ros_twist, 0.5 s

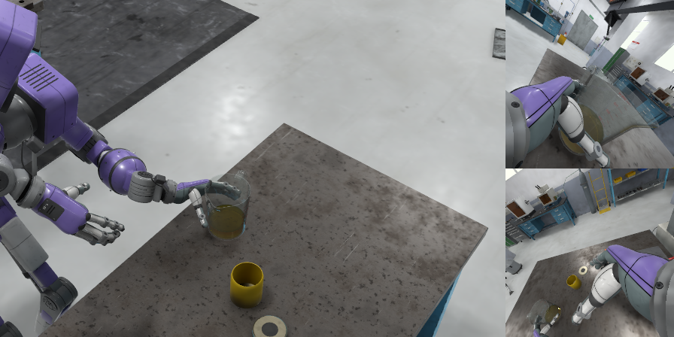R 505 -12 413, 1 79 -61, 95 -21 -25, 96, tips 15 -12 123, 21 106 124, 4 106 125, -13 107 122. L 500 395 63, 94 3 -34, 3 -100 1, 96, tips 15 26 115, 21 -118 116, 4 -119 118, -12 -120 114. Camera 1284 -637 1471, -40 60 -69, 80 60 5

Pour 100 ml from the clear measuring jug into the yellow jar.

right_twist: {linear: {x: 0.000, y: 0.000, z: 0.000}, angular: {x: 0.00, y: 0.00, z: 0.00}}
right_gripper: {position: 0.096}
right_thumb: {thumb_x: 0.000, thumb_y: 0.000, thumb_z: 0.000}
right_index: {index_x: 0.000, index_y: 0.000, index_z: 0.000}
right_middle: {middle_x: 0.000, middle_y: 0.000, middle_z: 0.000}
right_ring: {ring_x: 0.000, ring_y: 0.000, ring_z: 0.000}
left_twist: {linear: {x: 0.002, y: 0.000, z: -0.001}, angular: {x: 0.00, y: 0.00, z: 0.00}}
left_gripper: {position: 0.096}
left_thumb: {thumb_x: 0.000, thumb_y: -0.018, thumb_z: 0.011}
left_index: {index_x: 0.000, index_y: 0.018, index_z: 0.012}
left_middle: {middle_x: 0.000, middle_y: 0.019, middle_z: 0.012}
left_ring: {ring_x: 0.000, ring_y: 0.019, ring_z: 0.012}
